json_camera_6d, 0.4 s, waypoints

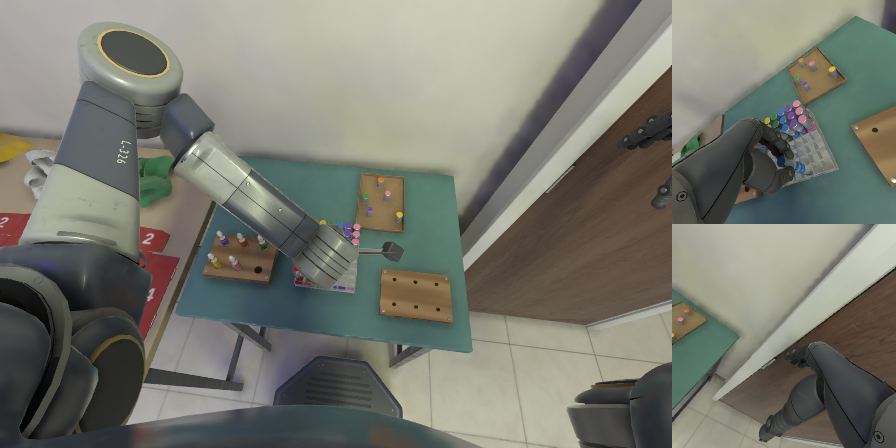R 466 -82 442, 0 52 86, 12 -85 51, 96, tips 15 -12 123, 21 106 124, 4 106 125, -13 107 122, -28 104 102. L -8 82 621, -1 62 78, 6 78 -62, 8, tips 14 -34 124, 23 -55 125, 6 -58 126, -10 -43 56, -22 -42 51. Base. Head 7 59. Camera 1547, 0 -51 -86
{"right": {"position": [0.466, -0.082, 0.442], "rotation": [-0.993, -0.102, 0.060, 0.118, -0.850, 0.513], "gripper": 0.096, "thumb": [0.015, -0.012, 0.123], "index": [0.021, 0.106, 0.124], "middle": [0.004, 0.106, 0.125], "ring": [-0.013, 0.107, 0.122], "little": [-0.028, 0.104, 0.102]}, "left": {"position": [-0.008, 0.082, 0.621], "rotation": [0.998, -0.036, 0.045, 0.056, 0.783, -0.620], "gripper": 0.008, "thumb": [0.014, -0.034, 0.124], "index": [0.023, -0.055, 0.125], "middle": [0.006, -0.058, 0.126], "ring": [-0.010, -0.043, 0.056], "little": [-0.022, -0.042, 0.051]}, "base": [0.000, 0.000, 0.000], "head": [0.118, 1.028]}

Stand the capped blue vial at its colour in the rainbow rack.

{"right": {"position": [0.466, -0.082, 0.442], "rotation": [-0.993, -0.101, 0.061, 0.118, -0.851, 0.512], "gripper": 0.096, "thumb": [0.015, -0.012, 0.123], "index": [0.021, 0.106, 0.124], "middle": [0.004, 0.106, 0.125], "ring": [-0.013, 0.107, 0.122], "little": [-0.028, 0.104, 0.102]}, "left": {"position": [-0.008, 0.088, 0.620], "rotation": [0.998, -0.042, 0.036, 0.055, 0.818, -0.572], "gripper": 0.000, "thumb": [0.015, -0.052, 0.118], "index": [0.022, -0.047, 0.121], "middle": [0.006, -0.046, 0.120], "ring": [-0.010, -0.043, 0.056], "little": [-0.021, -0.041, 0.051]}, "base": [0.000, 0.001, 0.001], "head": [0.104, 1.015]}
